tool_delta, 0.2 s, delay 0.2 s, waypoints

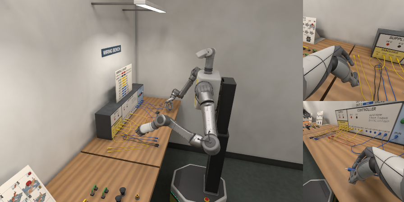R 226 886 1960, 14 80 -58, -98 1 -22, 0, tips 18 39 122, 19 62 124, 7 48 68, -11 46 61. L -56 749 1231, -21 80 57, 94 0 34, 13, tips 16 -31 122, 18 -71 123, 6 -47 80, -11 -43 71. Base. Camera 932, 1 37 93, 100 -2 0

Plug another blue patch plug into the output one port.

R528559473474501543500t500507497i501492497m500501500r500500500 L500500500500500500499t500500500i500501500m500500500r500500500 B500500500
